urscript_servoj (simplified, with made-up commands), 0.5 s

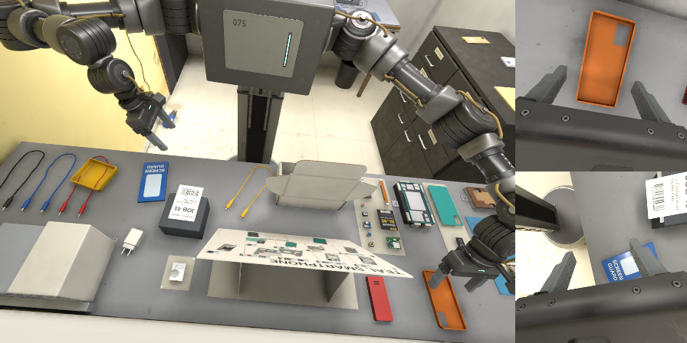R joints 93 60 -83 140 -73 14 -100, 361 -243 1033, -3 38 -92, 100 8 0, 80. L joints 70 55 -66 43 -64 -8 -105, 633 633 900, 38 3 -92, 7 -100 -1, 96. Torso joints 770. Base. Camera 807 55 1584, -55 -1 -83, -13 99 7
right: servoj([1.6296, 1.0491, -1.4494, 2.4509, -1.2674, 0.2368, -1.7468])
right: rq_move(70)
left: servoj([1.2164, 0.9529, -1.1532, 0.7538, -1.1113, -0.1456, -1.8295])
left: rq_move(32)
set_torso([0.770])
set_base([0.000, 0.000, 0.0000])

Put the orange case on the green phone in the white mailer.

right: servoj([1.6302, 1.0500, -1.4489, 2.4538, -1.2672, 0.2365, -1.7447])
left: servoj([1.1853, 0.8922, -1.1805, 0.6316, -1.0399, -0.0982, -1.8886])
set_base([0.000, 0.000, 0.0003])
